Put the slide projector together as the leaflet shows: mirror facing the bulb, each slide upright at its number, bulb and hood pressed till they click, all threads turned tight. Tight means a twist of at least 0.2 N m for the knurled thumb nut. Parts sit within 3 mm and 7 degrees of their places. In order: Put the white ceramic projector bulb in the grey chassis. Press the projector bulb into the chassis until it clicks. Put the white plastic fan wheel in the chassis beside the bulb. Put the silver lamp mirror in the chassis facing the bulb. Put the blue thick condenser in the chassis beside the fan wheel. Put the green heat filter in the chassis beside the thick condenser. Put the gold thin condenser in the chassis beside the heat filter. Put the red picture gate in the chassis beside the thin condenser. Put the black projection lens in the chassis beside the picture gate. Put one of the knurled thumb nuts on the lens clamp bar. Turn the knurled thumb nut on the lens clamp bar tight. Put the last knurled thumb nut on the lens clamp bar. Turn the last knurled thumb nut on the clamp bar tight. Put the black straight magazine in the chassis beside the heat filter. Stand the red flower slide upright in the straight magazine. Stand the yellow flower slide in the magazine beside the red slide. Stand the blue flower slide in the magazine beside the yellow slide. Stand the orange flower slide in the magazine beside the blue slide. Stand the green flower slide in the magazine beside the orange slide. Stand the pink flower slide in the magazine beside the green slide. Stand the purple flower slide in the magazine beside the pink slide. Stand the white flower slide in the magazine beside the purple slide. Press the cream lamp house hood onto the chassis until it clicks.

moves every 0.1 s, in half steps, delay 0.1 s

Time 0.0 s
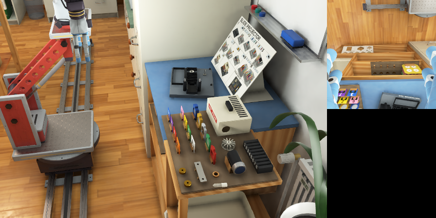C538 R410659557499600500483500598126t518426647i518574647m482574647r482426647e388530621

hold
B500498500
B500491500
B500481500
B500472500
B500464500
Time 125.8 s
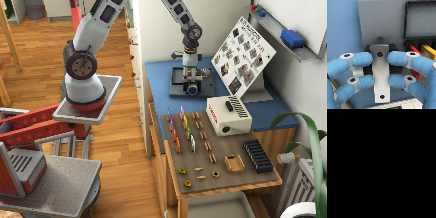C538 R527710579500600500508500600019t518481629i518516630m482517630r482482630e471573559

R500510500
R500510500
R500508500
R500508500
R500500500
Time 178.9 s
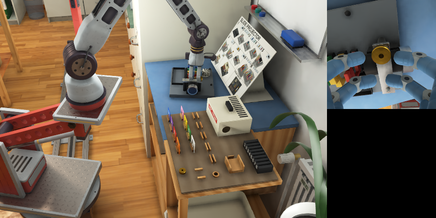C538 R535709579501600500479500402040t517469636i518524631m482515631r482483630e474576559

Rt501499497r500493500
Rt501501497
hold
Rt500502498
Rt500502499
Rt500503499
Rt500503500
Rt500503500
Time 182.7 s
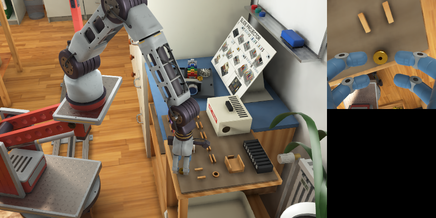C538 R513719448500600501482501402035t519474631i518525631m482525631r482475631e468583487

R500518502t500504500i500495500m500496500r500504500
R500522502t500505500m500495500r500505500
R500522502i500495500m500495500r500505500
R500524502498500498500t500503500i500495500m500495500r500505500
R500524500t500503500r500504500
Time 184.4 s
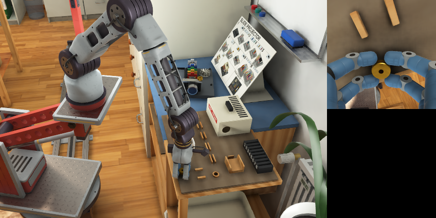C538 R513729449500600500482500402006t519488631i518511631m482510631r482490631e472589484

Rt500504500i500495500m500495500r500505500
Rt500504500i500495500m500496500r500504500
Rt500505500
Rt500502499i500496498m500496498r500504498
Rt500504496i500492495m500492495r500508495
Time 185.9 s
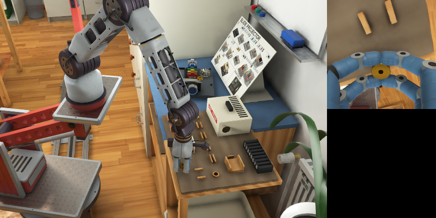C538 R513721449500600500484500401000t519493631i518505631m482505631r482494631e468584488

R505454574500424500500
R506474590500408500500m500492496
R506486594500402500500t500505497i500492496r500509495
R506492594500400502500i500491495m500491495r500510494
R504492594500400502500t500506496m500490494r500511494
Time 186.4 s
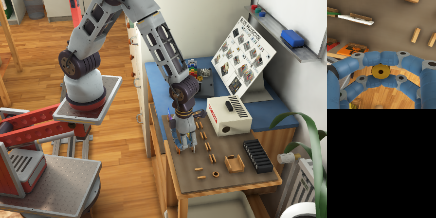C538 R514710468501600500550499413000t519493631i518505631m482505631r482494631e464574502

R506492594500402500500
R506490594500402500500
R506490594500400500500
R504492594502400500500
R507492596502402500500
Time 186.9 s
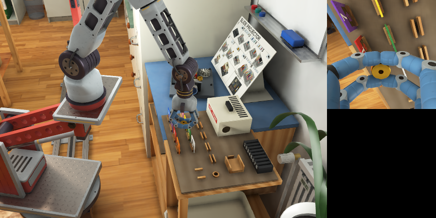C538 R516707494500600499599500489000t519494631i518505631m482506631r482494631e464569516

R507492596500402500500
R506492594500400500500
R506492594502400500500
R504492594502402502500
R504492594500402500500
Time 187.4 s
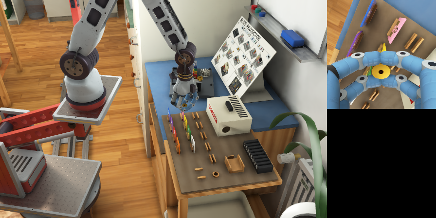C538 R518705522500600500562500579000t519494631i518505631m482506631r482494631e463566531

R506492594500400500500
R506492594500400500500
R506492594502402500500
R507490596502402500500
R507492596500400500500
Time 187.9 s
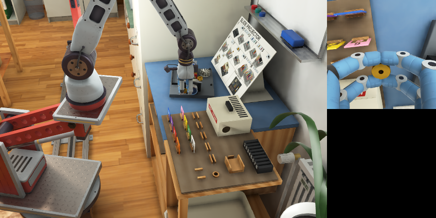C538 R519703548500600500474500597000t519494631i518505631m482506631r482494631e462566543

R506492594500400500500
R504492594502402500500
R506492592502404500500
R504502578500416500500
R503512562500434500500
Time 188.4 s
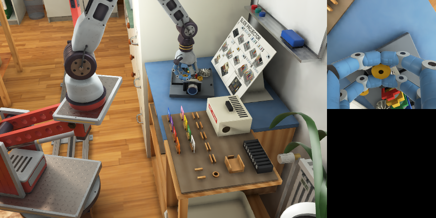C538 R521701571500600499411500546000t519494631i518505631m482506631r482494631e462567553

R503518536502462500500
R502520512
R500518500t500505497i500492495m500491495r500509495
R500514500t500504498i500493496m500493496r500508496
hold
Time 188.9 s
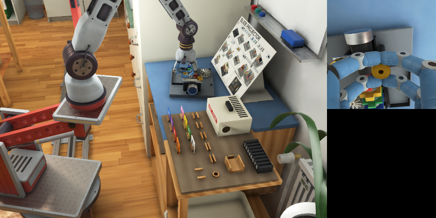C538 R522706579500600500401500516000t519494631i518505631m482506631r482494631e466570558

hold
hold
R498502498
R498506498
R500508498
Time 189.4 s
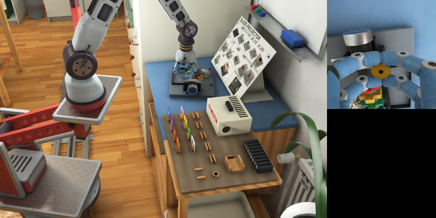C538 R522706579500600500401500516000t519493631i518505631m482506631r482494632e466570558

R500510498
R500510498
R500510500
R500498500
Rm500492496r500508495
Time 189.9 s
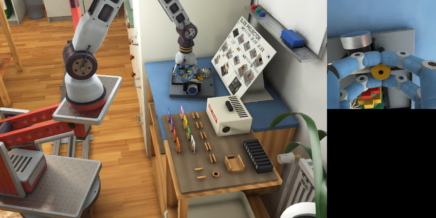C538 R521709579500600500401500516000t519493631i518505631m482506631r482494631e468571558

hold
hold
hold
hold
R500496500
R500494500
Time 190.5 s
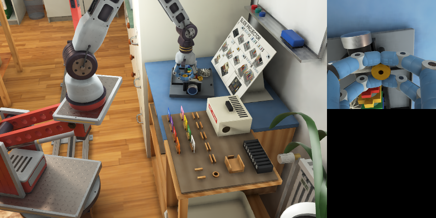C538 R521708579500600500401500516000t519493631i518505631m482506631r482494631e467571558

hold
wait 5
R500502498
R500506498
R500510500
R500510502
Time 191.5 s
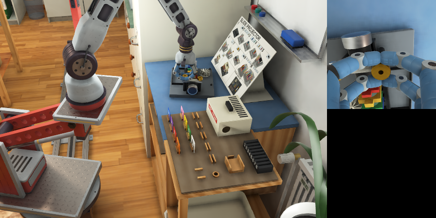C538 R521708578500600500401500516000t519493631i518505631m482506631r482494631e467571558

R500500500
Rt500505497m500492495r500509495
hold
hold
hold
hold
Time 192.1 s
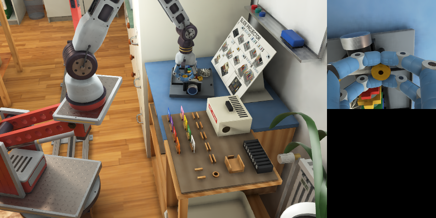C538 R521709578500600500401500516000t519493631i518505631m482505631r482495631e468571558

R500500500500508500500t500504497r500508495
R500500500500548500500
R500500500500590500500
R500500500500610500500
R500500500500614502500t500505497i500492496m500491495r500509495
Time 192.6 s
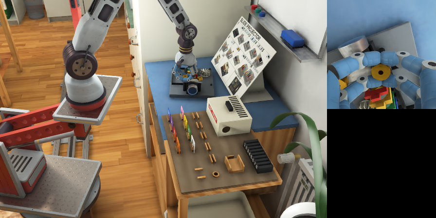C538 R521709578500600500413500548000t519493631i518505631m482505631r482495631e468571558

R500500500500614502500i500491495m500491494r500510494
R500500500500614500500t500506497m500490494
R500500500500614500500
R500500500500614500500
R500500500500614500500
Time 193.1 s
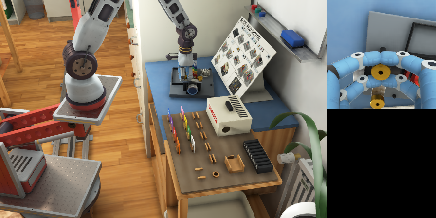C538 R521709578500600500499500600000t519494631i518505631m482505631r482495631e468571558

R500500502502614500500
R500502500502614502500
R500502500500616502500
R500500500500616500500
R500500500500614500500
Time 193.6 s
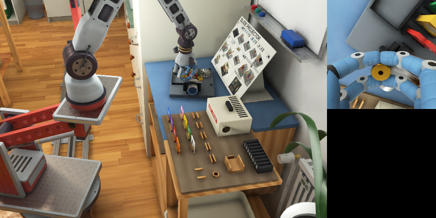C538 R521709579500600500587500549000t519494631i518505631m482505631r482495631e468571558

R500502500500614502500
R500502500500614502500
R500502500500614500500
R500502500500614500500
R500500500500616500500
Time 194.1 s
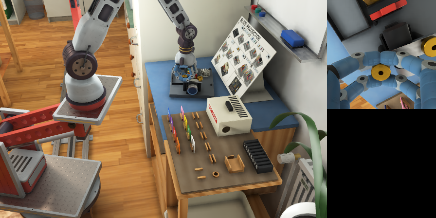C538 R521709579500600500585500447000t519494631i518505631m482505631r482495631e468571558

R500500500500616500500
R500502500500614500500
R500502500500614500500
R500502500500614502500
R500500500500614502500
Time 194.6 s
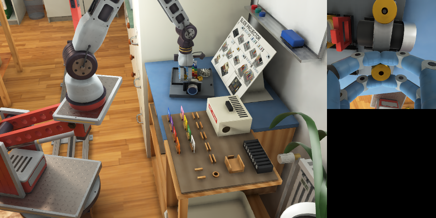C538 R521709579500600500495500400000t519494631i518505631m482505631r482495631e468571559

R500500500500616500500
R500500500500608500500
R500502500500566500500
R502502500500524500500
hold
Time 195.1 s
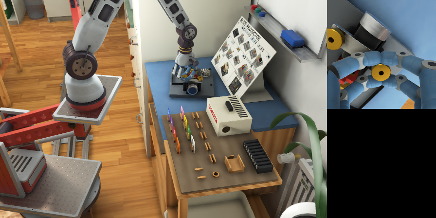C538 R521709579500600500416500445000t519494631i518505631m482505631r482495631e468571559

R500500498
R500500498500492500500
R500500500500454500500t500502497i500496496m500495495r500506495
R500502500500412500500t500497499i500503499m500503498r500498498
R500502500500392500500t500493500i500509500m500508499r500492499
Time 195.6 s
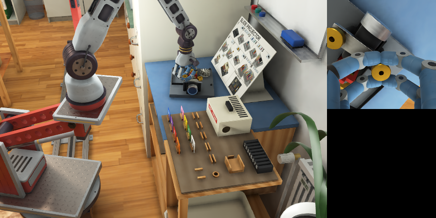C538 R521709579500600500424500435000t519493631i518505631m482505631r482495631e468571559

R500500500500388498500m500509500r500491500
R500498500500388498500i500508501m500508501r500491501
R500500500500388500500i500503500m500503501r500496501
R500500500500386500500r500499500
R500500500500386498500r500501500
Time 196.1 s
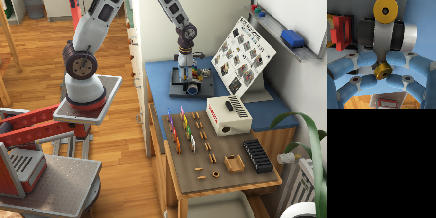C538 R521709579500600500527500404012t519487631i518514631m482515631r482485631e468571558

R500500500500388498500
R500500500500388500500
R500500500500388500500
R500500500500388500500
R500500500500388500500
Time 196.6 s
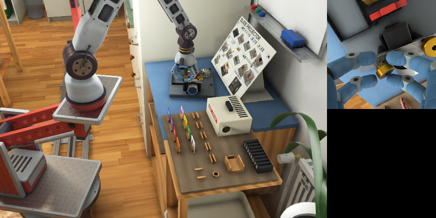C538 R521709579500600500594500466012t519486631i518514631m482515631r482486630e468571558

R500500500500388498500
R500500500500388498500
R500500500500386500500
R500500500498386500500m500499499
R498500500498388498500m500498499
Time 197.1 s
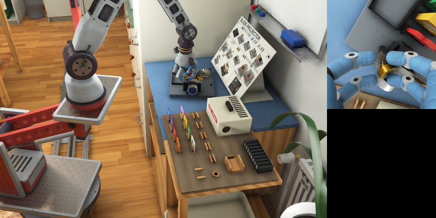C538 R522709579500600501577500564012t519486631i518514631m482515631r482486630e468571558

R498500500500388500500
R496502501500388500500
R496504501500388500500
R494502499498386500500m500497499
R495502497498386500500
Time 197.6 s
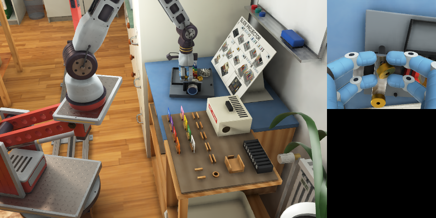C538 R522709579500600501472500596012t519486631i518514631m482515631r482486630e468571559

R495502497498388500500
R497504496500388500500m500496499
R495504497500388500500
R497504496500388500500
R499502496498394498500m500495499
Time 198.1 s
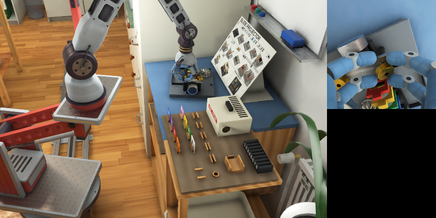C538 R522709579500600500406500534012t519486631i518514631m482515631r482486630e468571559

R501502496500434498500
R502502498500476500500
hold
hold
hold
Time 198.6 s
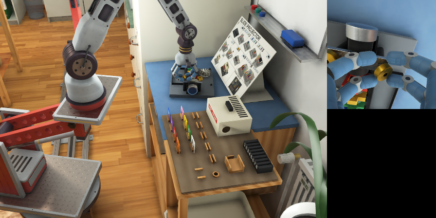C538 R521709579500600500401500484012t519486631i518514631m482514631r482486630e468571559

R504502497500508500500t500501500i500499500m500498500r500501500
R504500497500514500500t500505500i500495500m500499500r500505500
R502500498500516500500m500499500
R502502498500516500500t499504500i500495500r500505500
R502502498500516500500t499504500i500495500m500499499r500500499
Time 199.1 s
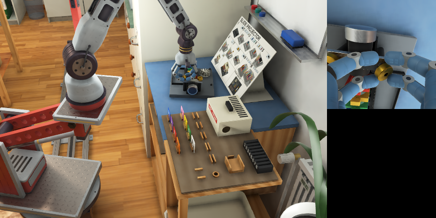C538 R521709579499600500400499491005t519490631i518511631m482515631r482489631e468571559

R502502498500522500500i500495500r500499500
R502502498500558500500t500504500i500496500
R502502498500596500500t500500499i500498498m500496498r500503499
R502500498500616500500i500498497m500495498r500504498
R502500498500620500500m500494498
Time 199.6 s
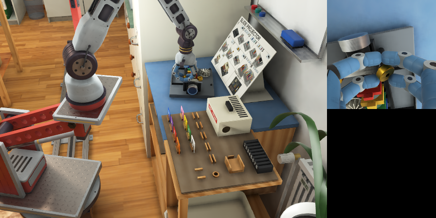C538 R521709579500600500406500533000t518494631i518507631m482518631r482490630e468571559

R500502498500622500500i500498499r500502499
R500502498500622502500
R499502496500620502500
R499502496500620502500
R497502496500622502500
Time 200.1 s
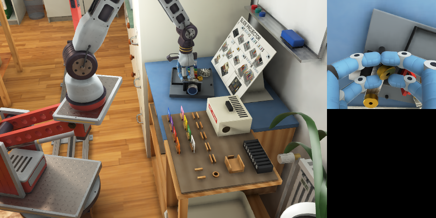C538 R522709579500600500486500599000t518493630i518506630m482517631r482493629e468571558

R498504498500622502500i500498499r500501500
R496502499500620500500
R496502499500620500500t500501499
R498502500500620502500m500497499
R500502500500620502500
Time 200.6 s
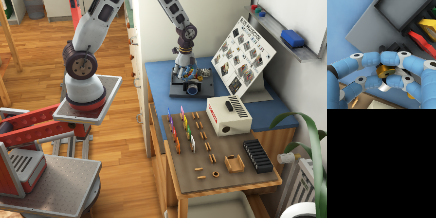C538 R522709578500600500582500557000t518493630i518506630m482514630r482493629e468571558

R500500500500620500500
R498500500500618500500
R500500500500618500500r500501500
R500500500500618500500
R500500500500618500500t500502500i500498499
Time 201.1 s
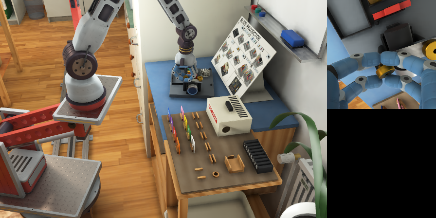C538 R521709579500600500588500452000t518493630i518506630m482512629r482493629e468571559

R500500500502618500500
R500500500502618500500
R500500502500618502500i500497499m500498500
R502500502500618502500
R502500500500618500500r500501500
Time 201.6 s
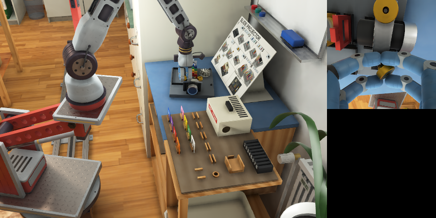C538 R521709579500600500486500401000t518493630i518506630m482512630r482494629e468571558

R500500500500618500500m500498499
R498500500500610502500t500502499
R500500500500570502500
R502500500500526500500
hold
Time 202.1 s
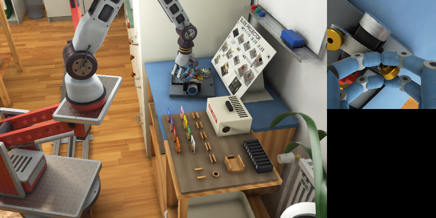C538 R521709579500600500417500445000t518493630i518506630m482510629r482495629e468571558

hold
R498500500500452500500
R498500500498406500500t500500499i500499499r500498500
R500500500498388498500t500496500i500504500m500502501r500494501
R502500500500388498500t500493500i500508500m500504501r500492501
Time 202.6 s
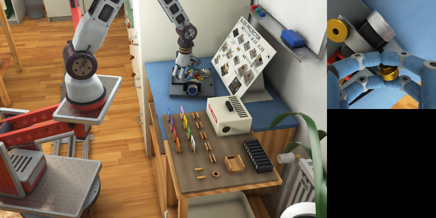C538 R521709579500600500438500421000t518493630i518506630m482510629r482495629e468571559

R500500500500388500500r500493501
R500500500500388500500r500496501
R500500500500388500500
R500500500500388500500
R500500500500388500500
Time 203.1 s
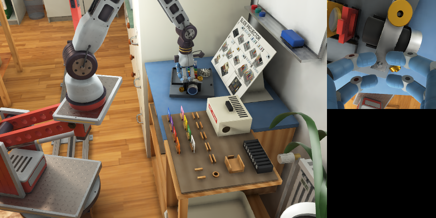C538 R521709579500600500537500407012t518486630i518514630m482514630r482487630e468571559

R500500500500388500500
R500500500500388500500
R500500500500386498500
R500500500500386498500
R500500500500388500500
